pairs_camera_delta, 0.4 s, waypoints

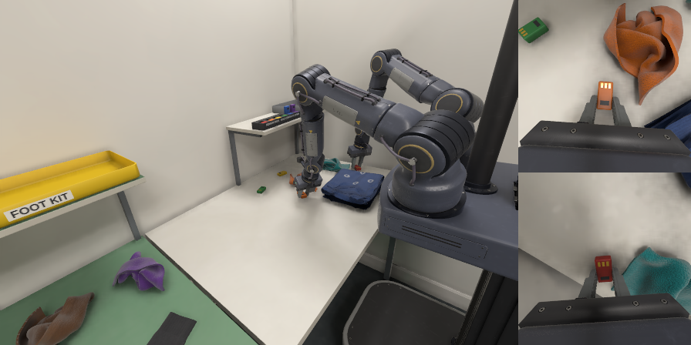R 536 -39 1304, 6 80 60, -99 13 -7, 27. L 201 98 1077, -5 62 79, 96 -19 21, 27. Base. Camera 563, -9 -91 -41

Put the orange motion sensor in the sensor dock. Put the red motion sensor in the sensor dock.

R: position x=-11 y=-62 z=-42 rotation rx=+1.2 ry=-1.8 rz=-0.1 grip=-27 | L: position x=-8 y=-56 z=-43 rotation rx=-0.9 ry=+13.6 rz=+22.0 grip=-26
